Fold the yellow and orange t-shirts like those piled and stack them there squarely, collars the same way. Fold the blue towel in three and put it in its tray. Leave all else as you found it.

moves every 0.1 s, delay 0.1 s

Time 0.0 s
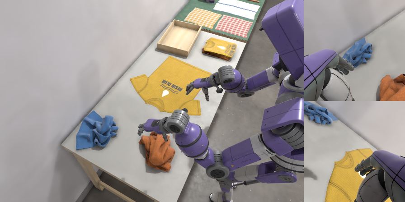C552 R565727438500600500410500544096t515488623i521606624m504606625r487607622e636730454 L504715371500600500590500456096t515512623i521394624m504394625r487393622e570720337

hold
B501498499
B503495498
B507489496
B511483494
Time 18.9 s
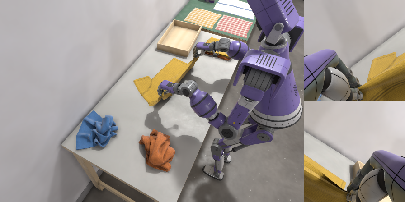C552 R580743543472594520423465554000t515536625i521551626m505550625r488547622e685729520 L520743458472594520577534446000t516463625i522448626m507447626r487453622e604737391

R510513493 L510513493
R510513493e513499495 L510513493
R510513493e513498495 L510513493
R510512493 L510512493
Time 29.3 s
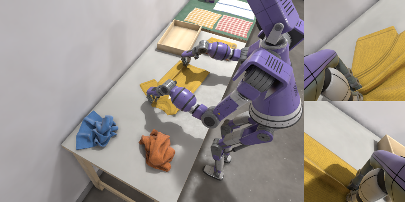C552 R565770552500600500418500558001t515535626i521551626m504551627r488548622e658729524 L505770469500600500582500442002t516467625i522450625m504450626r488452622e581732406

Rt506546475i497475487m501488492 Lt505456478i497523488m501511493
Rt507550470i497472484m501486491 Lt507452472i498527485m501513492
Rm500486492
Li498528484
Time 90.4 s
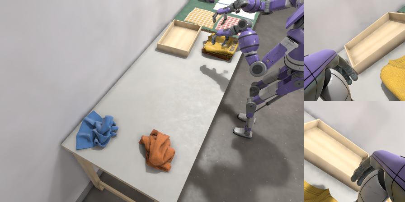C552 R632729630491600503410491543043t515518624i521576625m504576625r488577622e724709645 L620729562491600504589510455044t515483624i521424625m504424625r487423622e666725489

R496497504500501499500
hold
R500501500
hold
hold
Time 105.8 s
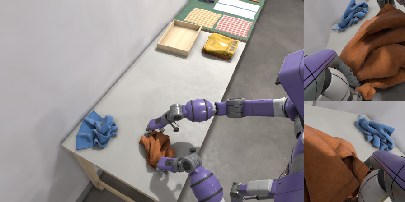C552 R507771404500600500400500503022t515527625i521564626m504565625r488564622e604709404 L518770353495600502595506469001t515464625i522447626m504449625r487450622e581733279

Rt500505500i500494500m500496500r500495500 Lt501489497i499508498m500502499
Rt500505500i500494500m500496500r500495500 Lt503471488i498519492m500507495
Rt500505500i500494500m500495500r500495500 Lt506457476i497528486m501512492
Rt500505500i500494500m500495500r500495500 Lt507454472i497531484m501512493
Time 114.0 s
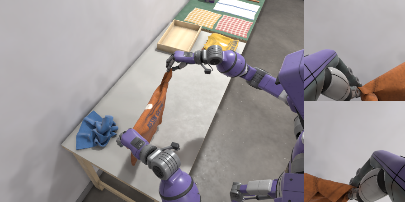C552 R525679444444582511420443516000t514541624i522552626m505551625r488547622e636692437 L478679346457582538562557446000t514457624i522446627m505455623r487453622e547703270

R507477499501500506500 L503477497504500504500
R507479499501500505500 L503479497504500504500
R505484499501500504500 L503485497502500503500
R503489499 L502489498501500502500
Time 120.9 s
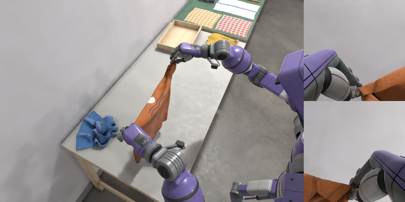C552 R528669443437577512425436515000t514541624i522551626m505551625r488547622e638690438 L480669344452577542558564450000t514456624i523446627m505456623r487453622e546702268

R505500496500499501500 L516500493
R506500496500499501500 L519500491501499501500
R506500495500498502500 L521500490501498501500
R506500495500498502500 L521500489501498501500
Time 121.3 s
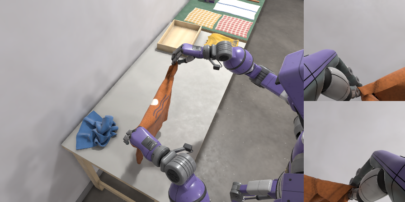C552 R530669441435576511426434513000t514541624i522551626m505551625r488547622e641691439 L487669340450575543558566452000t514456624i523446627m505456623r487453622e549705264

R506500495500498502500 L521500490501498501500
R506500495 L521500490
R506500495500499501500 L521500490501499501500
R507501495501498501500 L521500489501498501500
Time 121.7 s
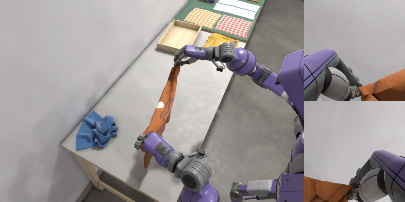C552 R533669439433574510427433512000t514541624i522551626m505551625r488547622e644692439 L496669336447574542558568454000t514456624i523446627m505456623r487453622e553708259

R507500495501498502500 L522501489501498501500
R506500494500498502500 L522500489
R506500495500498501500 L521500490500499501500
R506500495500498501500 L519500490501498501500
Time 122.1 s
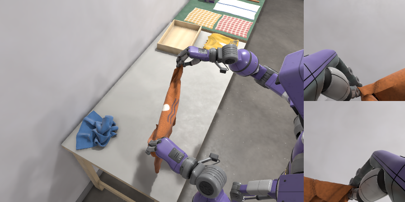C552 R535669437431572508428431509000t514541624i522551626m505551625r488547622e648692439 L505669331445572542558569457000t514456624i523446627m505456623r487453622e557711255

R505500496e508498502 L517500492
R503500497500499501500 L512500494500499501500
R502500498 L507500496
L503500498
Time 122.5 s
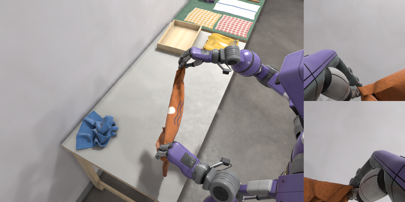C552 R537669435430571507429430507000t514541624i522551626m505551625r488547622e650692440 L512669328443571542557571459000t514456624i523446627m505456623r487453622e560712252

hold
L500500500
hold
hold
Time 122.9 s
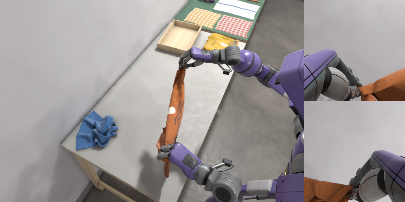C552 R537669435430571507429430507000t514541624i522551626m505551625r488547622e651692440 L512669327443571542557571458000t514456624i523446627m505456623r487453622e560712252

hold
hold
R500500500500500501500
B500498501
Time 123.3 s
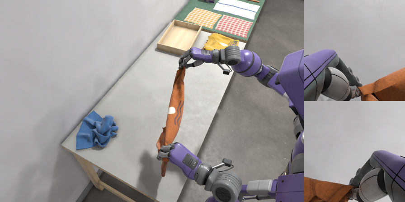C552 R537669435430571507429430507000t514541624i522551626m505551625r488547622e651692439 L512669327443571541557571458000t514456624i523446627m505456623r487453622e560712252

B499497502
B498495502
B498493503
B498492504
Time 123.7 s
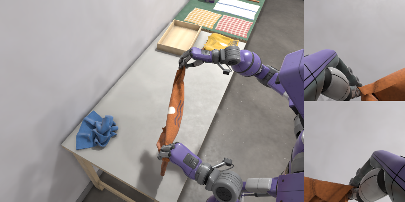C552 R538669435430571507430429507000t514541624i522551626m505551625r488547622e651692441 L514669328443571541557571459000t514456624i523446627m505456623r487453622e561712253

B497490505
B497488505
B496487506
B496486507
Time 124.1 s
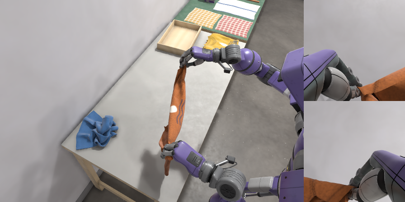C552 R539669437429571506430429506000t514541624i522551626m505551625r488547622e653692445 L516669330442571540558571460000t514456624i523446627m505456623r487453622e566712256

B496484508
B495482508
B494480509
B494480510
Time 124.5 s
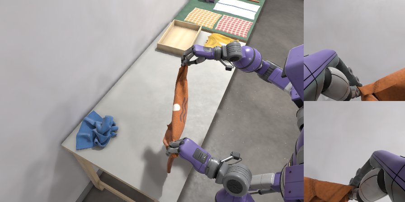C552 R541669440429571504429429504000t514541624i522551626m505551625r488547622e655692451 L521669332441571539559571461000t514456624i523446627m505456623r487453622e573712260

B494478511
B494476511
B494475512
B493474512
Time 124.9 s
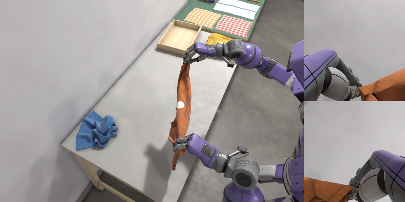C552 R544669445429571502429429502000t514541624i522551626m505551625r488547622e657692459 L527669336440571537560571463000t514456624i523446627m505456623r487453622e582712266

B492473513
B492471514
B492470514
B492469514
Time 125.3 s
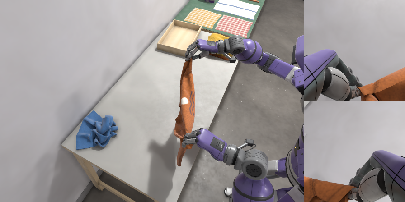C552 R548669450429571499429429499000t514541624i522551626m505551625r488547622e660692470 L535669341438571535562571465000t514456624i523446627m505456623r487453622e592712273

B491468515
B491467516
B491466516
B491464517
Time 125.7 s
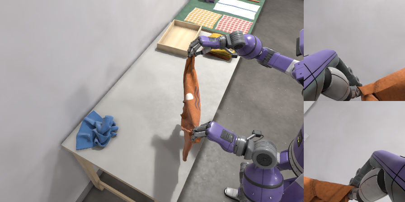C552 R551669457429571496429429496000t514541624i522551626m505551625r488547622e662692481 L544669347437571532563571468000t514456623i523446627m505456623r487453622e604712282

B490463517
B490464517
B490463518
B490462519
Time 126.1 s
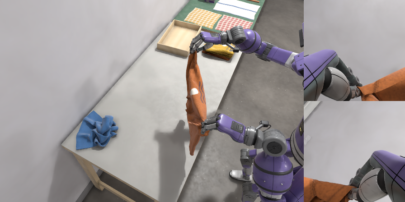C552 R555669464430571492430429492000t514541624i522551626m505551625r488547622e665692495 L553669354435571528565571472000t514456623i523446627m505456623r487453622e617712292

B490461518
B489460518
B489459519
B489460520
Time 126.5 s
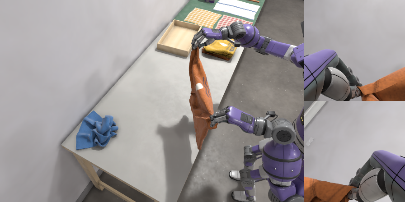C552 R559669474430571488430429488000t514541624i522551626m505551625r488547622e666692510 L564669364434571524566571476000t514456623i523446627m505456623r487453622e630712305

B490460519
B489459519
B489459520
B489459520
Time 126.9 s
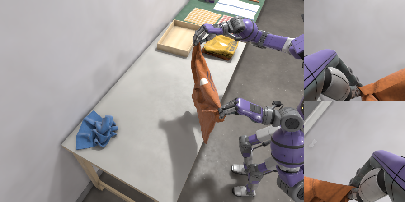C552 R561669482431571483431429484000t514541624i522551626m505551625r488547622e667692524 L574669373432571520568571480000t514456623i523446627m505456623r487453622e643712318

B489458520
B489459519
B489458520
B489459519
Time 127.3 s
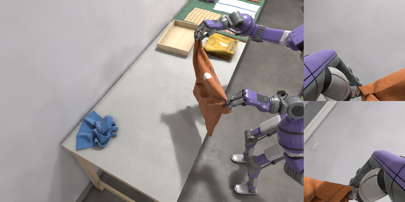C552 R564669491432571479432429480000t514541624i522551626m505551625r488547622e667692540 L583669383431571516569571484000t514456623i523446627m505456623r487453622e655712332

B489459519
B489459519
B489459520
B490460519
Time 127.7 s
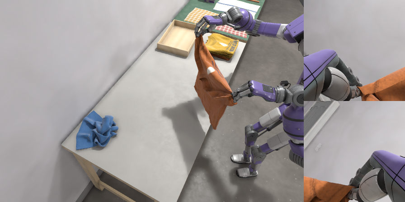C552 R566669499433571476433429476000t514541624i522551626m505551625r488547622e666692555 L590669392430571513570571487000t514456623i523446627m505456623r487453622e667712347

B490461518
B490462518
B490463518
B490463518
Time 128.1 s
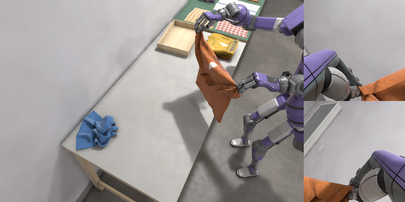C552 R567669508435571472435429472000t514541624i522551626m505551625r488547622e664692569 L597669402430571508570571491000t514456623i523446627m505456623r487453622e676712361

B490463517
B490464517
Ri496472485 B490464517
B491466516
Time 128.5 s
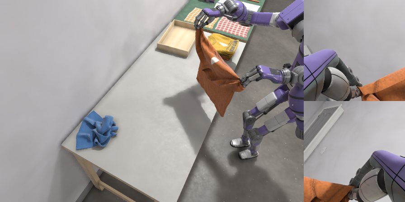C552 R568669517437571469436429469000t514541624i522551626m505551625r488547622e661692582 L604669412429571505571571495000t514456623i523446627m505456623r487453622e685712376

B491467516
B491468515
Rt507544472 B492468515
B492470514
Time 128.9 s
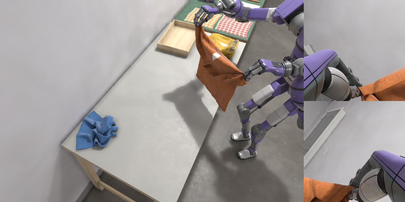C552 R568669524438571466438429466000t514541624i522551626m505551625r488547622e658692594 L609669422429571501571571499000t514456623i523446627m505456623r487453622e692712389

B492472514
B492473513
B493473513
B493474512
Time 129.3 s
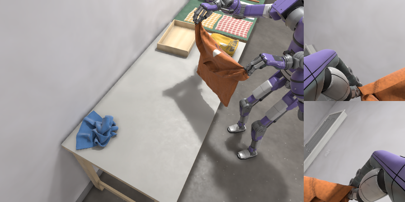C552 R569669530440571463440429463000t514541624i522551626m505551625r488547622e656692604 L614669430429571499571571501000t514456623i523446627m505456623r487453622e697712400

B494476511
B494478510
B494479510
B494481509
